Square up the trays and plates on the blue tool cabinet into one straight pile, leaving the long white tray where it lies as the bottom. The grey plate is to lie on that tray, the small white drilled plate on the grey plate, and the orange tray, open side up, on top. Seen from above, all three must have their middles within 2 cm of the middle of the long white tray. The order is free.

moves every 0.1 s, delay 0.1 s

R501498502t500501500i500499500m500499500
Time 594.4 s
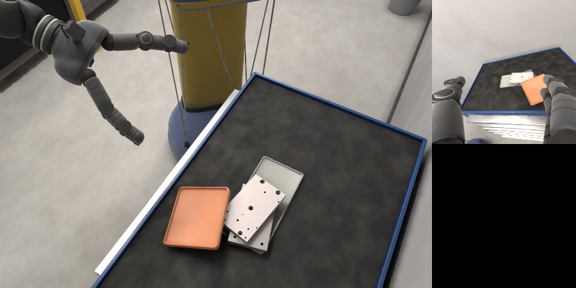C554 R472613358587541474458536416152t500408677i515590678m485590678e343520461

R502500499499499502500
R503501494498498505500t500509503i500493502m500493502
R505503487497496509500t500504500i500497500m500497500
R507505482495494512500t500508503i500494502m500494502
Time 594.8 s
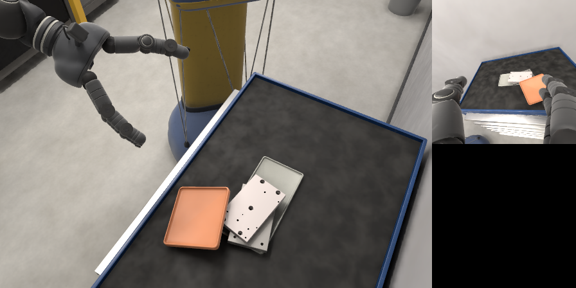C554 R473615355585547476459531414148t500414678i515585679m485585679e348515457

R509508478494493514500t500519505i500486504m500486504
R510509476493492515500t500503501i500498501m500498501
R510512474493492515500t500508501i500493501m500493501
R510515471492493514500t500487495i500509496m500509496e537492469
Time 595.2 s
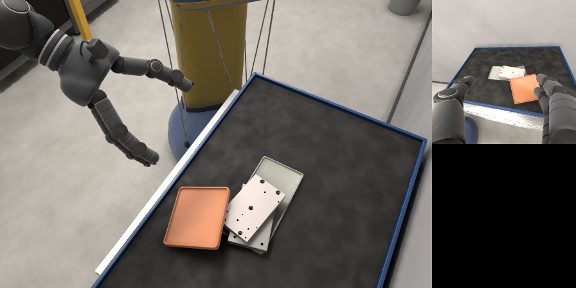C554 R477620344576562481465514407132t500424681i515578681m485578681e367504446

R511521468492493513500t500499499i500501499m500501499e527506467
R511526465492493511500t500490496i500508497m500508497e521517463
R510528467493494508500e520519463
R509528472494496504500
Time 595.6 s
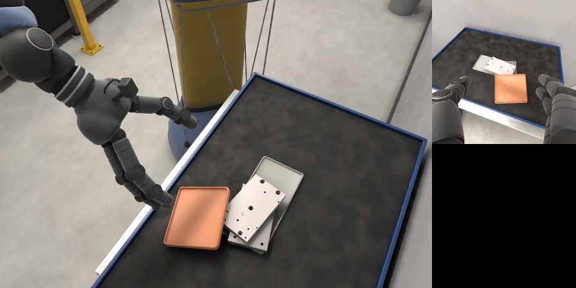C554 R481632329568571482475499403146t500415677i515584679m485584679e378509431

R508523480495497502500
R505515488496499500500
R502507494
hold
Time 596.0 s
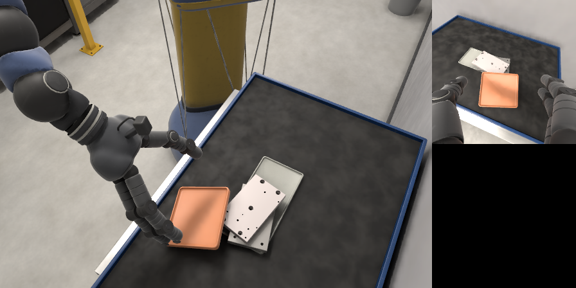C554 R483640322568571481478494403150t500413676i515586678m485586678e382513424

hold
R501499501500500500500
hold
hold
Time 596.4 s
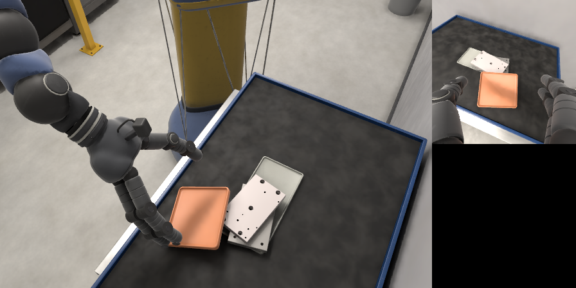C554 R483640322568571481478494403150t500413676i515586678m485586678e382514423

R502504503
R503512504
R505524505
R507534505499499500500e512516481
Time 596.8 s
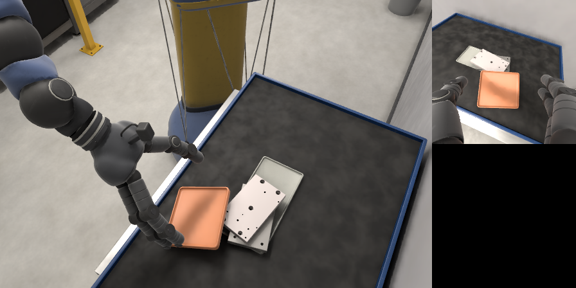C554 R484646323568571481478494403150t500413676i515586678m485586678e383516421

R508538504e518516478
R510533502e517516479
R509526501e513516482
R507519501
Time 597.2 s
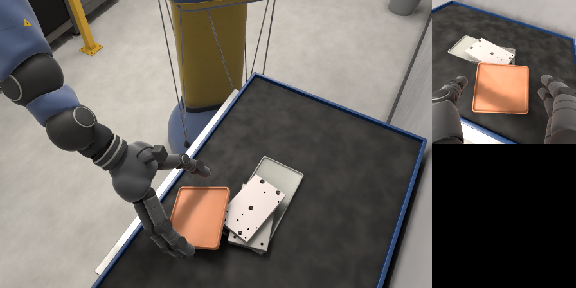C554 R488661323568571481479494402150t500413676i515586678m485586678e391521413

R504511501
R502503501
R501499501
hold
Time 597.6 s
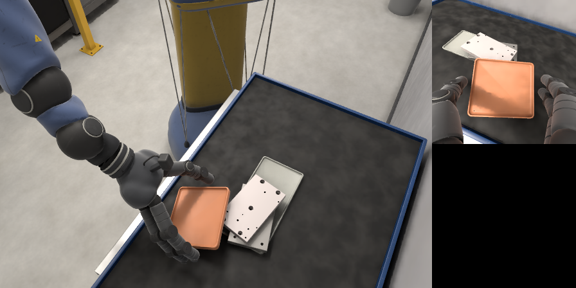C554 R489664323568571481479494402150t500413676i515586678m485586678e392523411

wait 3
R501497502
hold
hold
Rt500501500i500499500m500499500
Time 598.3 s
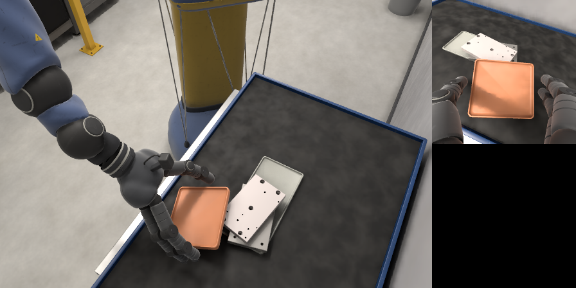C554 R489664323568571481479494402150t500413676i515586678m485586678e392523411

Rt500511500i500491500m500491500
Rt500513500i500488500m500488500
Rt500510500i500489500m500489500
Rt500506500i500496500m500496500
Rt500494500i500496500m500501500
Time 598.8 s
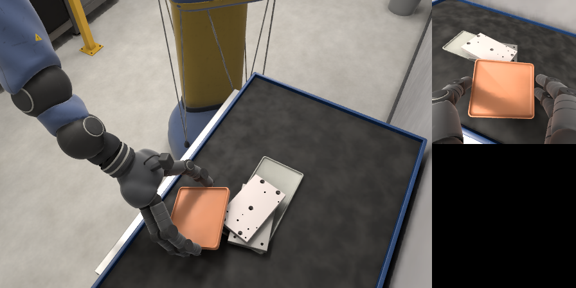C554 R489664323568571481479494402126t500425676i515573678m485574678e392523411

Rt500500502i500496501m500494501
Rt500513503i500487502m500485502
Rt500531502i500476501m500473501
Rt500531501i500477500m500473501
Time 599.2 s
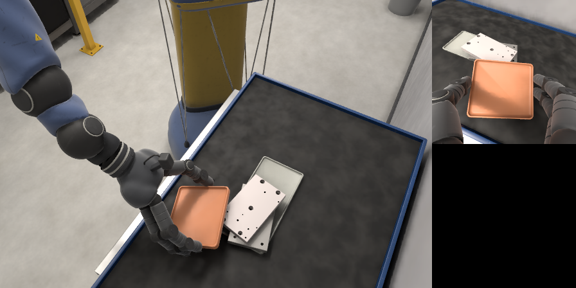C554 R489664323568571481479494402121t500425678i515565680m485572678e392523411

Rt500532500i500484499m500469500
R502494502500501502500t500530500e499500500
R504487502501503504500t500527500i500486499m500473500e496496504
R510479503502506506500t500522501i500489500m500478501e496492507
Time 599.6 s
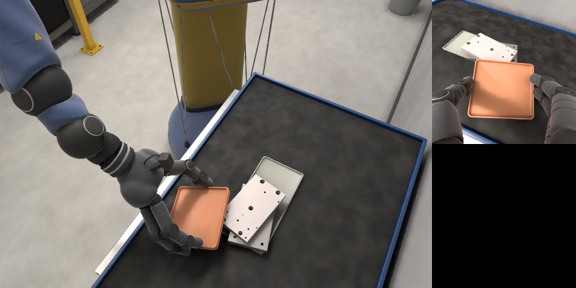C554 R489663324566572480478494403118t500427677i515562679m485572678e391522412

R517474504503509509500t500515501i500494500m500483501e501488508
R525478505503512510500t500510501i500498500m500486501e508491503
R533487507504515510500t500507501i500501500m500488501e515497494
R536496507505516509500t500504501i500502500m500490501e521504487
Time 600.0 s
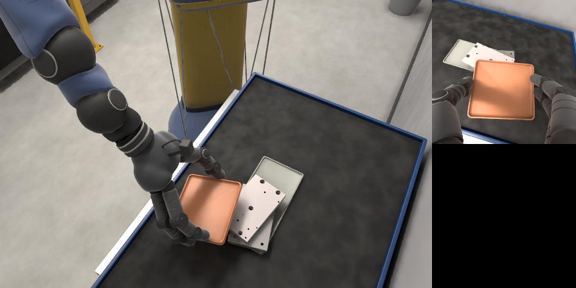C554 R497655325554580475464495407119t500426677i515563679m485573677e393517414

R537499506505517509500t500503500i500504499m500491501e524509482
R536500506504516509500t500501500i500502499m500493501e521519478
R534500507504515508500i500502500e516530474
R526503506503512506500e512534475
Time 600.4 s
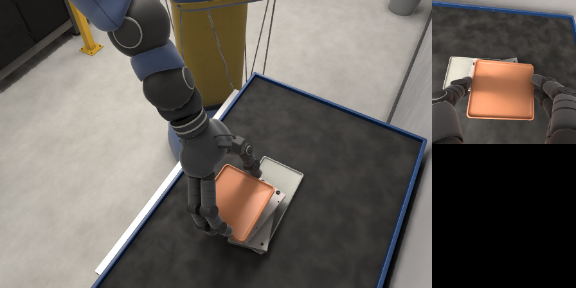C554 R512655327537588470443495418122t500424676i515565678m485572677e402524406

R515507504501507504500e508527482
R507506503500503502500t500506501i500498500m500492501e505518489
R503502502500501501500t500510501i500495500m500490501
Rt500511502i500494501m500488502
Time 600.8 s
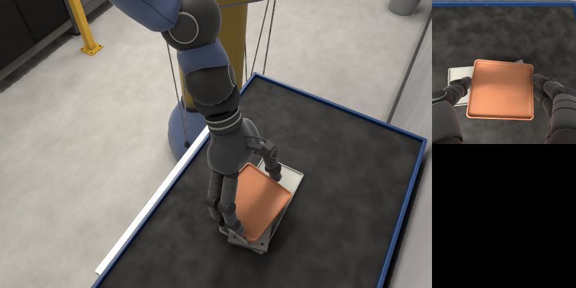C554 R517658328530590468436494423122t500424676i515565679m485572678e404531401

hold
Rt500509501i500497500m500488501
R501500501499500499500t500508501i500498499
R502504500498500498500
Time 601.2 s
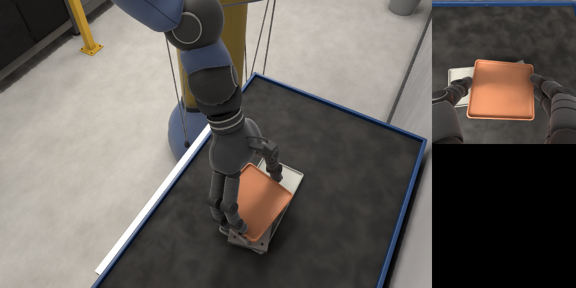C554 R518658328530590468436494423120t500425677i515562679m485572678e404531401

R502506500t500507501i500500499m500490501
R502505500499500499500t500506501i500501500m500491501
R502503501t500505501i500502500m500492501
Rt500504500
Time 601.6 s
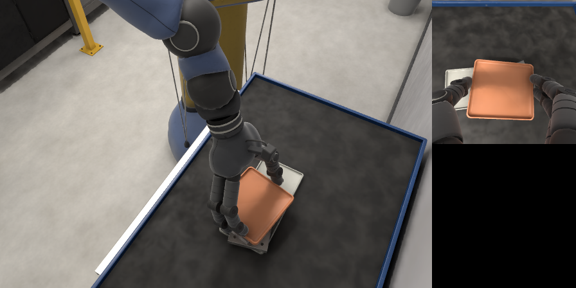C554 R518661327531589466436494424120t500425677i515562678m485572677e403533400

Rt500503500i500502500m500492501
R501499501m500493501
Ri500502500
Rt500502500i500501500m500497500
Rt500500501i500499500m500501500
Rt500499500i500501500m500502500
Rt500497500i500503500m500503500
Rt500496500i500505500m500504500
